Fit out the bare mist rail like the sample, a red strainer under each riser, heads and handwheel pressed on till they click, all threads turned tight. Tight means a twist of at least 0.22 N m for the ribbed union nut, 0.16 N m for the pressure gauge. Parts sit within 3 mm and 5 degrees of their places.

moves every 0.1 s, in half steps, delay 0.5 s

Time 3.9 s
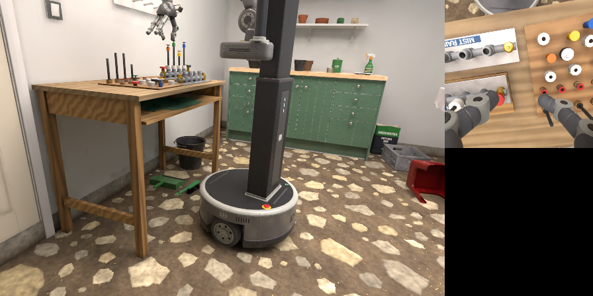C519 R419479659500600500445500416055t500460676i530622660m500537678r470622660e504366638

R480586423498528504500
R480584428498520504500
R485568448498510504500
R493546471
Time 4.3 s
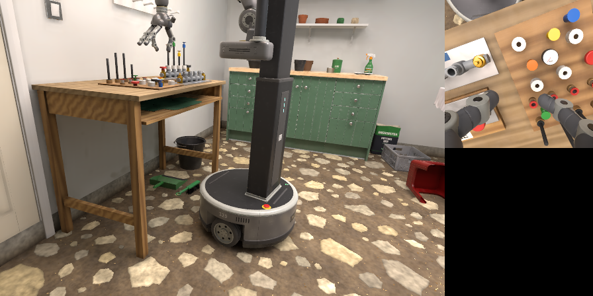C519 R414497641499600499428499431055t500460676i530625656m500538678r470625656e493370636

R498522489
hold
R500500500
hold
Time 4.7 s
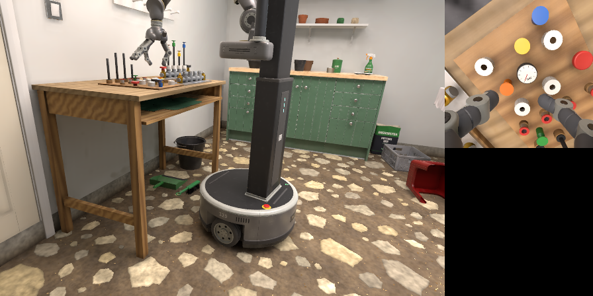C519 R410516625498600498416497445055t500460676i530624657m500538678r470624657e480377631

R500502500
R499514501
R499530501
R499544501
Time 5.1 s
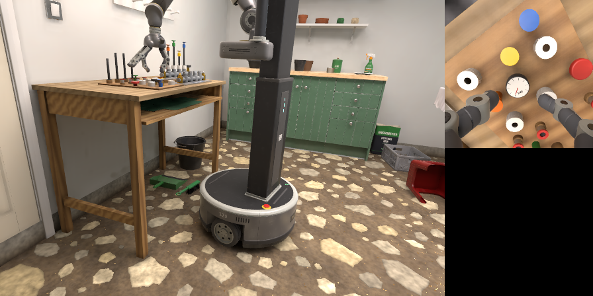C519 R409520622496600498416496446055t500460676i530624657m500538678r470624657e479379631

R500550500
R500542500
R500528500
R501514501
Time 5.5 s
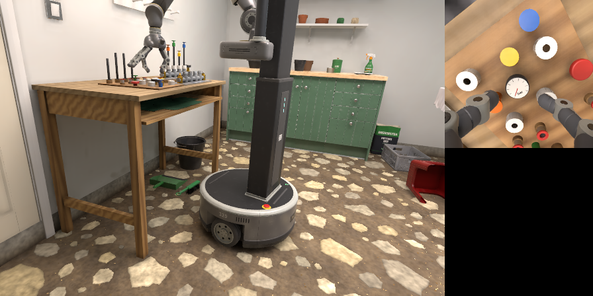C519 R409522622496600498416496446055t500460676i530624657m500538678r470624657e476380631

hold
hold
hold
Rt500508500m500492500
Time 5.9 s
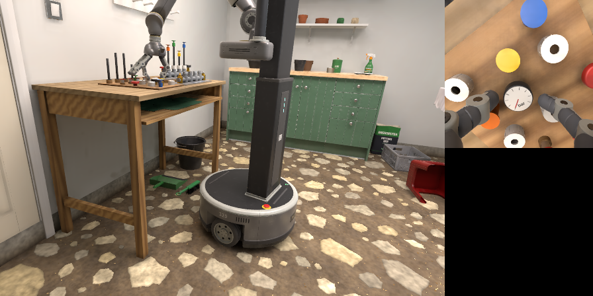C519 R409532622497600498416496446055t500460676i530624657m500538678r470624657e471385631

Rt500502500m500497500
Rt500508499i500496503m500488498r500496503
Rt500505500i500500499m500496500r500500499
Ri500501499m500496500r500501499
Rt500502500m500498500
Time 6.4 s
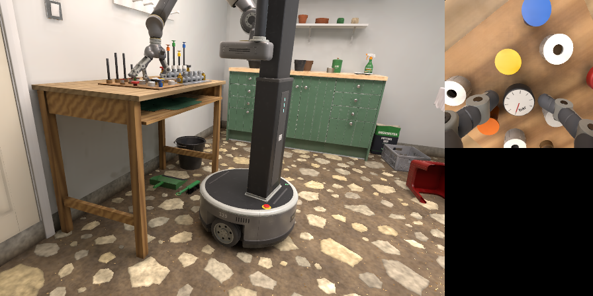C519 R409533622496600498416496446054t500460676i530624657m500537678r470624657e471385631

Rt500508498i500497503m500485496r500497503
Rt500515495i500493506m500474491r500493506
R500490500t500518494i500493506m500472489r500493506
R501470501t500520494i500492506m500472490r500492506
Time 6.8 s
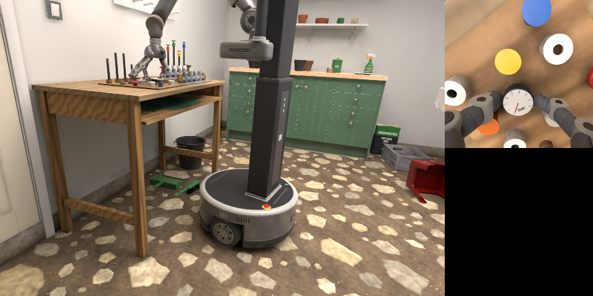C519 R409533622496600498416496446040t500466676i530622659m500530677r470622659e471385631

R509452513500486500500t500519494i500492506r500492506
R520442528500462500500i500492506r500492506
R528448539499444499500i500492505r500492505
R531462542499436499500i500492505r500492505
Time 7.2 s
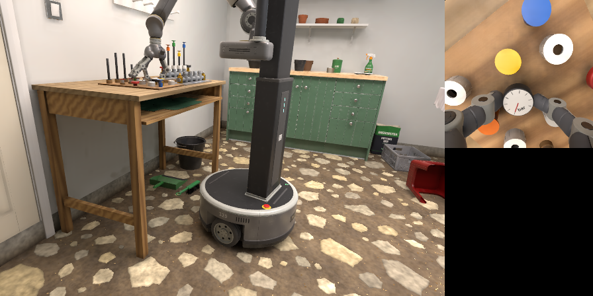C519 R409533622496600498416496446037t500467675i530620661m500528677r470620661e471385631

R528472542500432500500i500492505r500492505
R527478541501432499500t500518495i500492505r500492505
R528482539501432499500
R528484539500432500500
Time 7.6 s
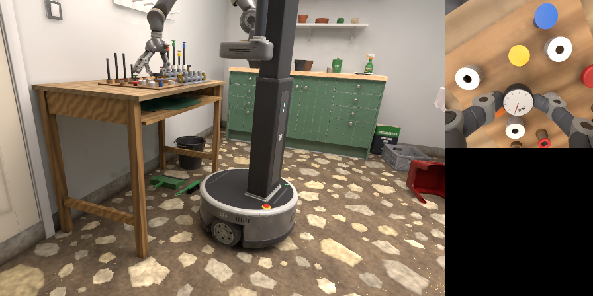C519 R412522626496600497428495430036t500468675i530611668m500528677r470611668e480378637

R528484539500432500500
R528484539499432499500
R530484541499432499500t500517495m500474491
R531484545500432500500e529490517
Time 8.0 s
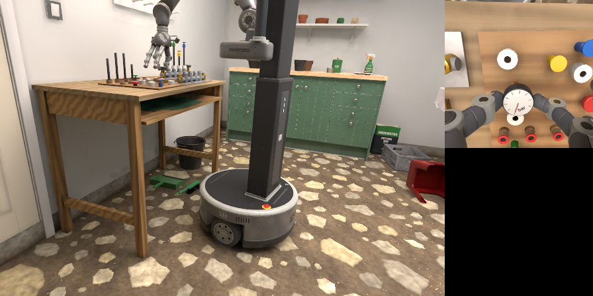C519 R419516636498600496473496404036t500468675i530601674m500528677r470601674e488375645

R536484551500434500500e533488513
R543484558501442499500e540488517
R540490558501458499500m500475491
R532500547
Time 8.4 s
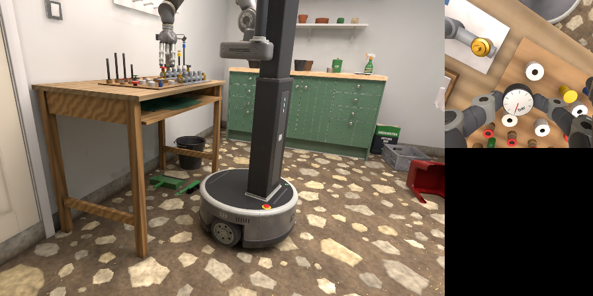C519 R425513644501600495525495403036t500468675i530599675m500528677r470599675e495373652

R520506525500496500500
hold
R501500501
hold
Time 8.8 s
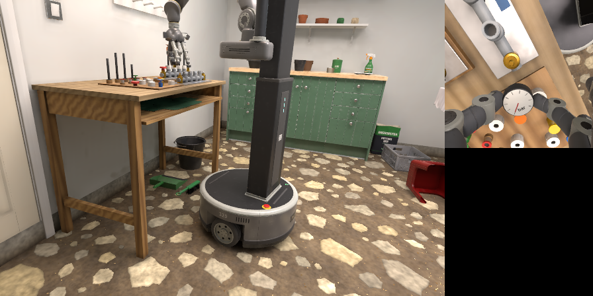C519 R434509656502600497566496425037t500468675i530599675m500528677r470599675e503371656

hold
R509498497
R517500495
R519514494
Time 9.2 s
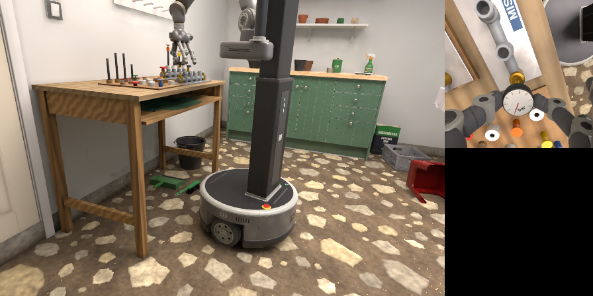C519 R437510661503600497570496429037t500468675i530599675m500528677r470599675e504370656

R513528496
R506522500
hold
hold
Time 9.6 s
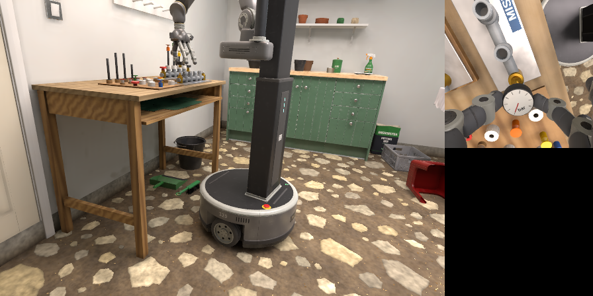C519 R439510660503600497570496429037t500468675i530599675m500528677r470599675e505370656

hold
hold
R493492501
R489486502501500501500
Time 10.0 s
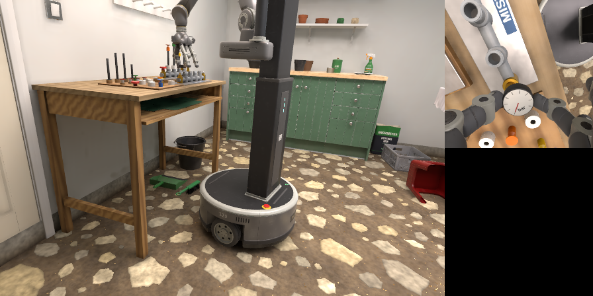C519 R441514660503600497570496428037t500468675i530599675m500528677r470599675e504371657

R486496502
R486510502
R489510502
hold
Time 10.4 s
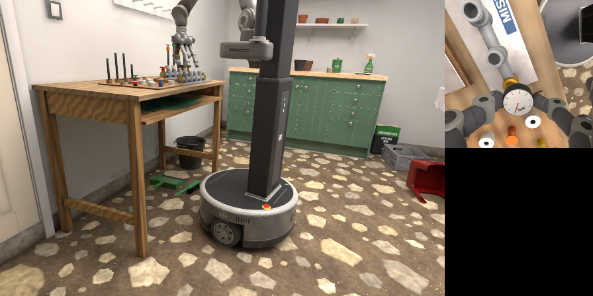C519 R440513660503600497570496429037t500468675i530599675m500528677r470599675e504371657

hold
hold
R501512501
R501522501
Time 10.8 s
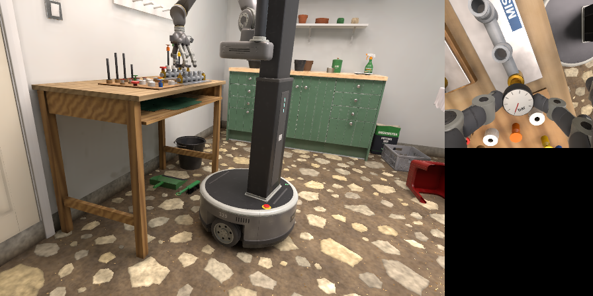C519 R437514661502600497570496428037t500468675i530599675m500528677r470599675e502372658

R500522500
R500516500
R500514500
R500514500
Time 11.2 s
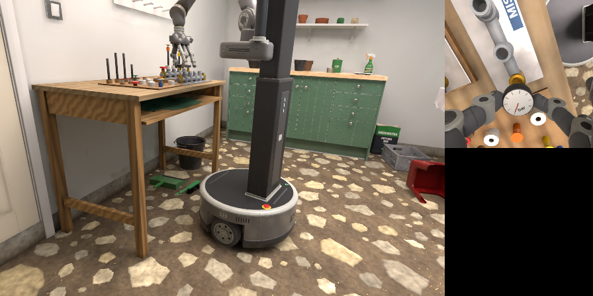C519 R437515661502600497570497428037t500468675i530599675m500528677r470599675e502372658

hold
hold
R500504500m500473490
R500504500499500499500
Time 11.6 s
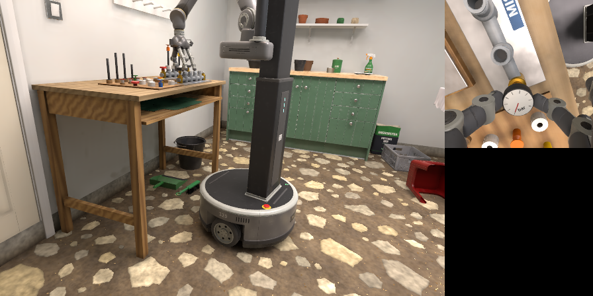C519 R437519661502600497570497428037t500468675i530599675m500528677r470599675e499374660

hold
hold
R500504500500524500500
R500504500500550500500
R500504500500574500500
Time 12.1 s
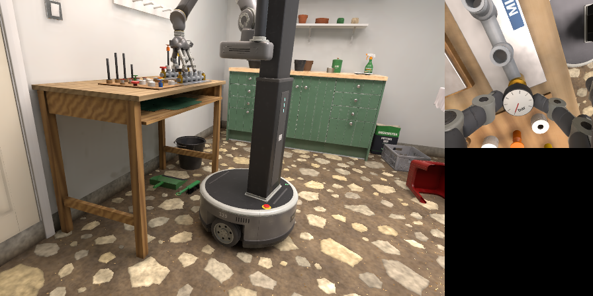C519 R437520661502600497570497428036t500468675i530599675m500528677r470599675e498374661

R500504500500592500500
R500504500500602500500
R500504500500604500500
R500504500500604500500
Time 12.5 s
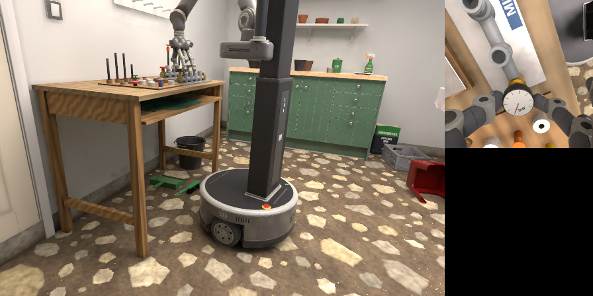C519 R437520661502600497560496420036t500468675i530599675m500528677r470599675e498374659

R500504500499606499500
R501504501499606499500
R501504501500604500500
R500502500500604500500
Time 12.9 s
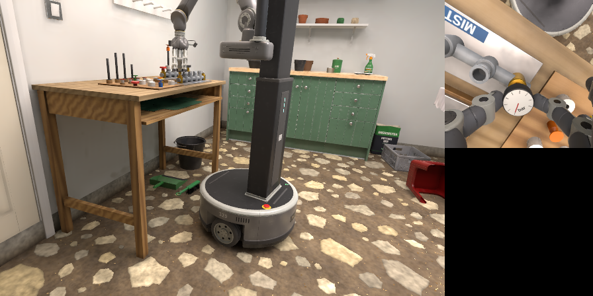C519 R437520661499600496495496400036t500468675i530599675m500528677r470599675e497372653

R500504500500604500500
R500504500500604500500
R501502499500604500500
R501504499500604500500
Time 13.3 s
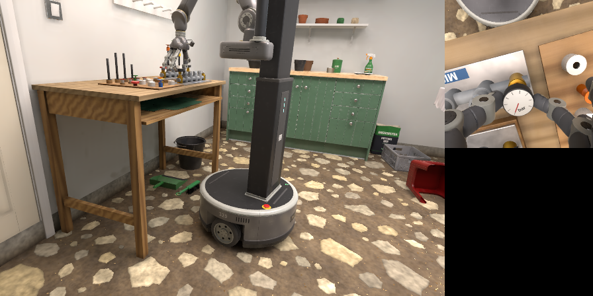C519 R437520661497600498424496435036t500468675i530599675m500528677r470599675e496371647

R501504499500604500500
R501502499500606500500e482504457
R500502500500606500500
R500502500500604500500
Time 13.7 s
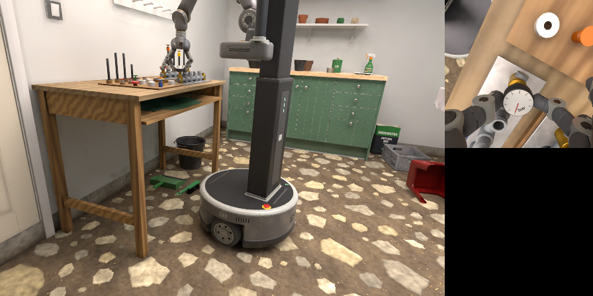C519 R437520661496600500400496508036t500468675i530599675m500528677r470599675e493371640

R501502499500604500500
R500502500501604499500
R500502500501604499500
R500502500500604500500
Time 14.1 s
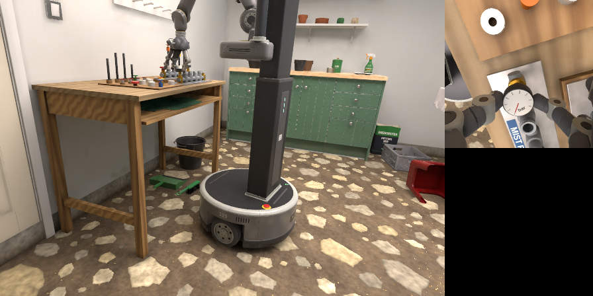C519 R437520661498600503437496578036t500468675i530599675m500528677r470599675e490371631

R500502500500604500500
R500502500500604500500
R499502499500604500500
R500502500500604500500
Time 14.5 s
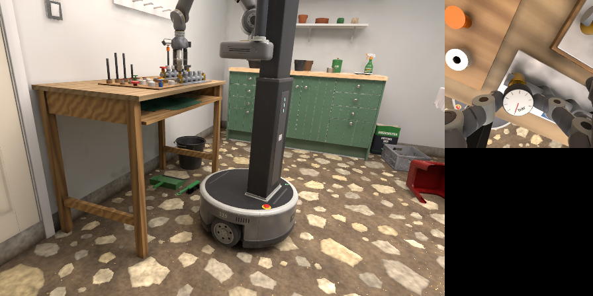C519 R437520661501600504511496599036t500468675i530599675m500528677r470599675e486373624

R500502500500604500500
R500502500501606499500
R500502500501604499500
R500502500500604500500
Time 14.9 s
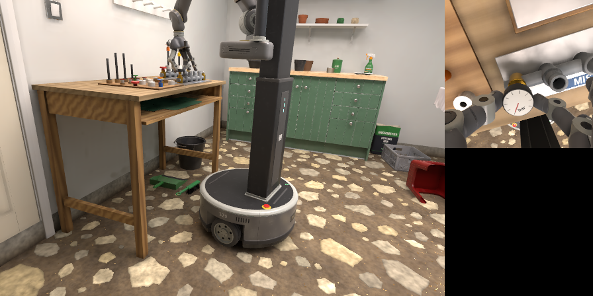C519 R438520661503600502579496561036t500468675i530599675m500528677r470599675e482376616

R500502500500600500500
R500502500500578500500
R500502500500552500500
R500502500500528500500
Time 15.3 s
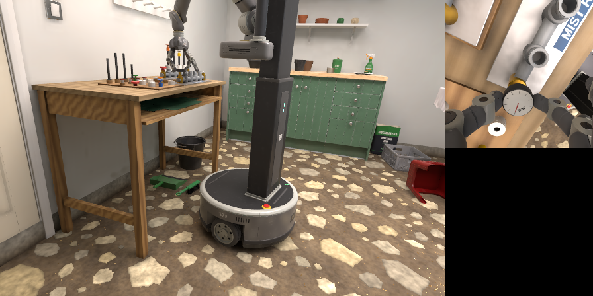C519 R438520661504600499599496486036t500468675i530599675m500528677r470599675e478380608

hold
hold
Rt500513497m500479493
R500502500500496500500t500504499m500493498
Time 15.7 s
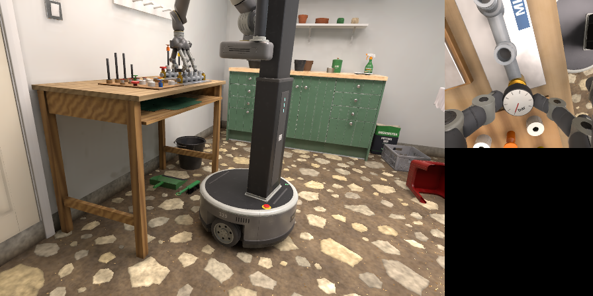C519 R437520661502600497570496428036t500468675i530599675m500528677r470599675e475385601

R500502500500478500500t500499500m500501500
R500502500500454500500t500498500m500502500
R500502500499426499500t500497500m500503500
R500500500499406499500t500497500
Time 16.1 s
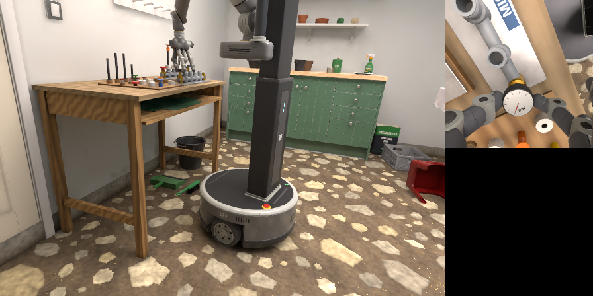C519 R437520661502600497564496423037t500468675i530599675m500528677r470599675e475385600

R500498500499398501500
R500498500499398501500t500499500i500508495m500502500r500508495
R500500500500398500500i500514491r500514491
R500500500500398500500i500519487m500502500r500519487
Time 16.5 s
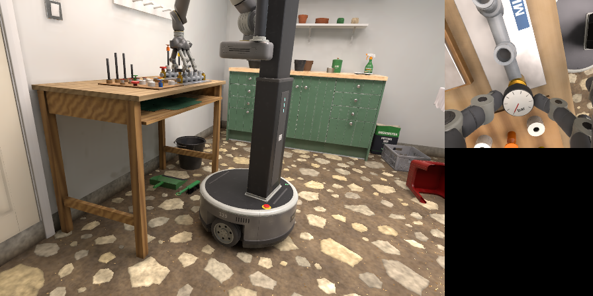C519 R437521661504600498586496448042t500465675i530599675m500531677r470599675e476383604

R501498499500396500500i500516489r500516489
R500498500500398500500i500512491r500512491
R500500500500398500500i500507494r500507494
R500500500500398500500
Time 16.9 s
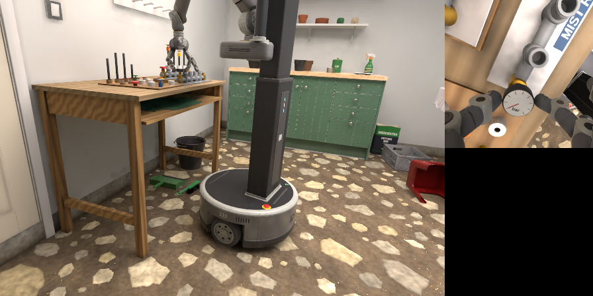C519 R437520661504600501597496525046t500464675i530605671m500533677r470605671e480378613

R501498501500398500500
R503498500500398500500i500504497r500504497
R501500499499398501500
R500500500499398501500i500503497r500503497
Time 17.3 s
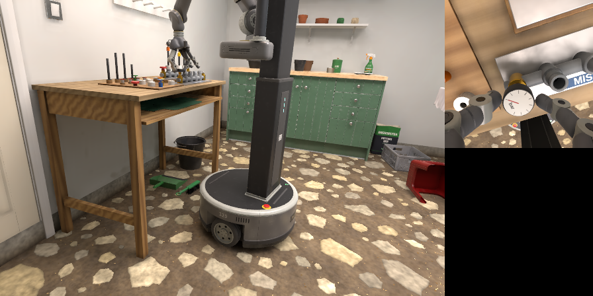C519 R437520661502600504549496587047t500464675i530623659m500534678r470623659e485374620

R501498501500398500500
R501498501500398500500
R500500500499398499500
R500500500500398500500
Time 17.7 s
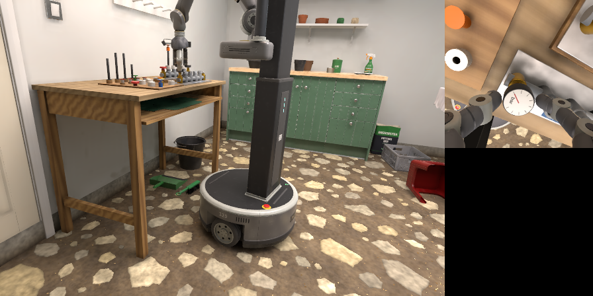C519 R437520661499600504472496596047t500464675i530624658m500534678r470624658e489372628

R501500501500398500500
R501500501500398500500
R499500501500398500500
R499500501499398499500
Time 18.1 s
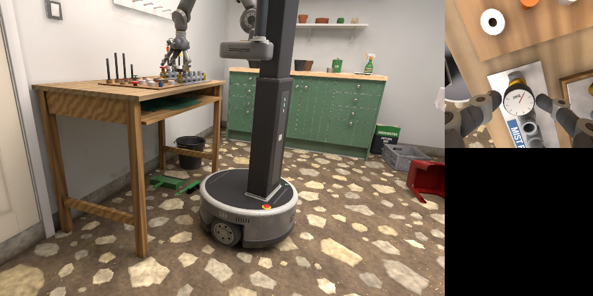C519 R437520661496600502412496547047t500464675i530625657m500534678r470625657e492370636

R500500500499398499500
R501500501500398500500
R501500501500398500500
R499500501500398500500
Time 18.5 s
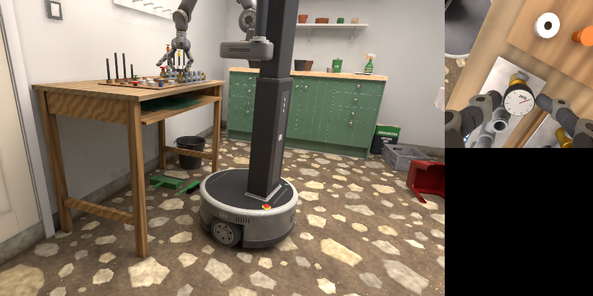C519 R437520661496600499405496470047t500464675i530625657m500534678r470625657e495370644

R499500501500398500500
R500500500500398500500
R499500499499400499500
R499500499499404499500e501508521
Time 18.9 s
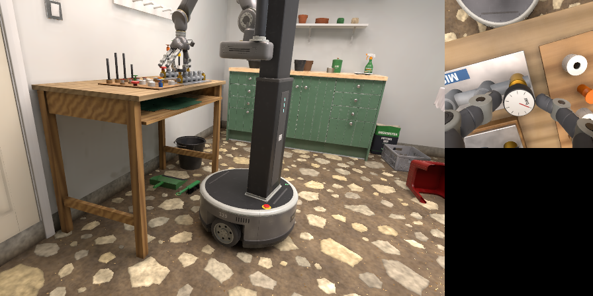C519 R438520661498600497455496411047t500464675i530625657m500534678r470625657e497372651

R500500500500422500500
R500500500500446500500
R500500500500474500500
hold
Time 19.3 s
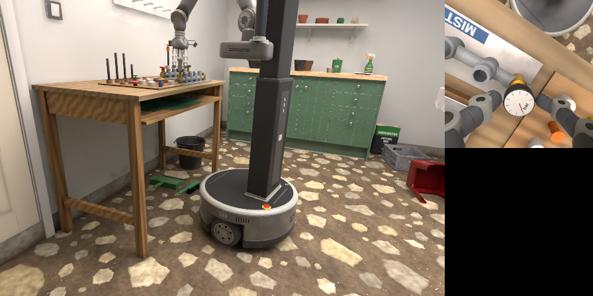C519 R437520661502600496532496405047t500464675i530625657m500534678r470625657e498374658

hold
hold
Rt500504500m500496500
hold
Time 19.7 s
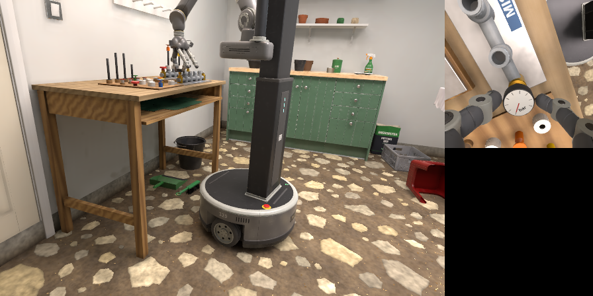C519 R437520661503600497569496428047t500464675i530625657m500534678r470625657e498375660

Rt500504500
R500500500500506500500t500499500m500500501
R500500500500524500500t500506499i500497503m500490498r500497503
R500500500500544500500t500513496i500493506m500479493r500493506
R501500501500570500500t500519494i500493506m500472489r500493506
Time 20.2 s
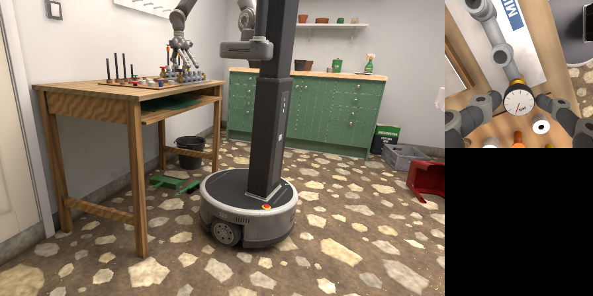C519 R437520661503600497569496428044t500465675i530625657m500532677r470625657e498375660

R501500501500592500500i500492506m500473490r500492506
R501498501500602500500t500519494i500492506m500472490r500492506
R503498500500604500500i500492506r500492506
R503498500500602500500i500492505r500492505
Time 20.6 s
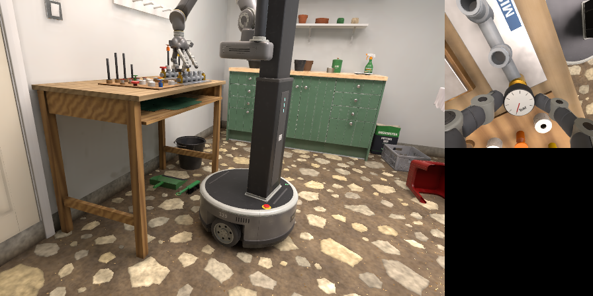C519 R437520661503600497559496419039t500467675i530624658m500530678r470624658e498374659

R503498500500602500500i500492505r500492505
R501498499500602500500i500492505r500492505
R501498499500602500500i500492505r500492505
R501498499500602500500i500493504r500493504
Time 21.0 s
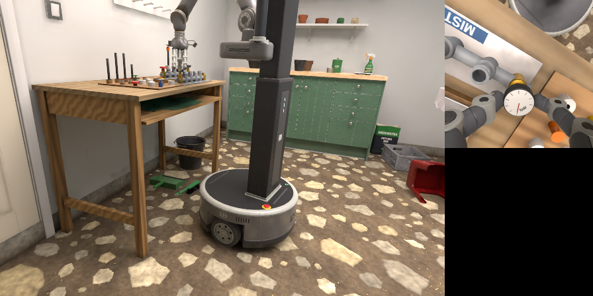C519 R437520661500600496493496400037t500469675i530614666m500529677r470614666e497372654

R501498499500602500500
R501498499500602500500
R501498499500604500500
R500498497500604500500i500498501r500498501
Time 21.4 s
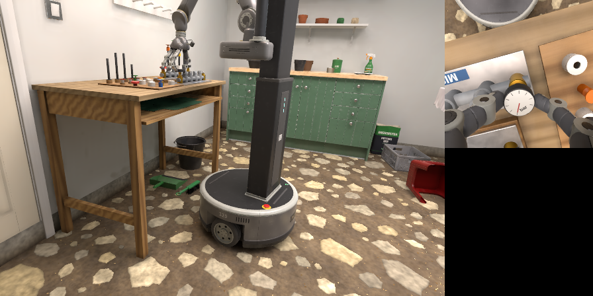C519 R437520661497600497424496435037t500469675i530604672m500529677r470604672e496371647

R500498497500602500500
R499498499500602500500
R499498499501602499500e482506457
R499498499501602499500
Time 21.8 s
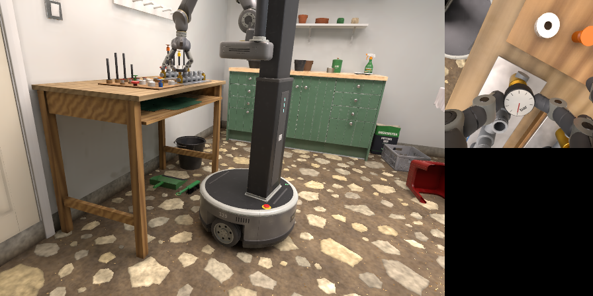C519 R438520661496600500401496509037t500469675i530599675m500529677r470599675e494370640

R499498499500602500500
R500498500500602500500
R500500500500602500500
R500498500500602500500
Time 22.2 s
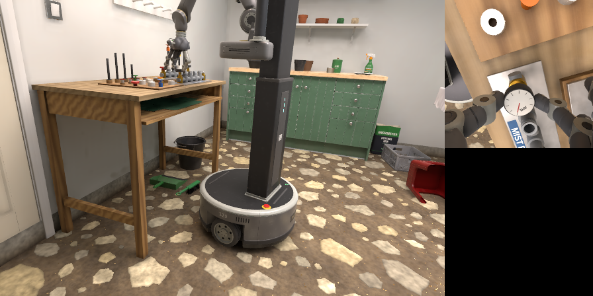C519 R438520661497600503437496578037t500469675i530598676m500529677r470598676e490371632

R499498501500602500500
R499500501500602500500
R500498500500604500500
R500498500500604500500
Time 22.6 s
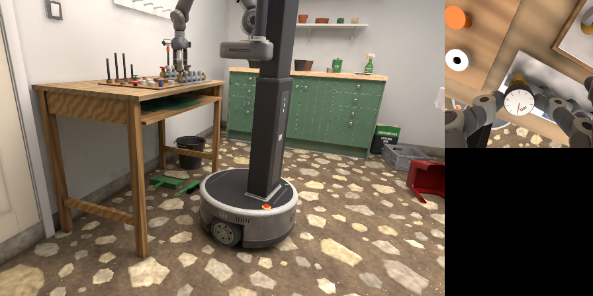C519 R437520661501600504511496599037t500469675i530598676m500529677r470598676e487373624

R499500501500602500500
R500498500500602500500
R501498501500602500500
R501500501500600500500
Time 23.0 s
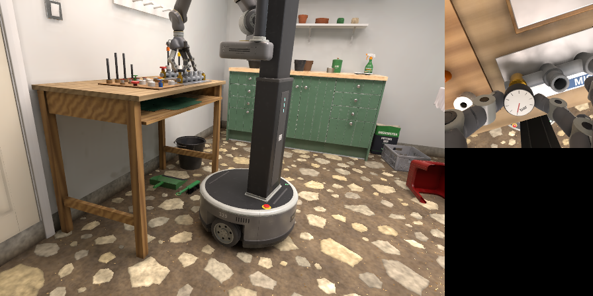C519 R437520661503600502579496561037t500469675i530597676m500529677r470597676e482376616

R501498501500596500500
R501498501500576500500
R501498501500552500500
R500498500500528500500
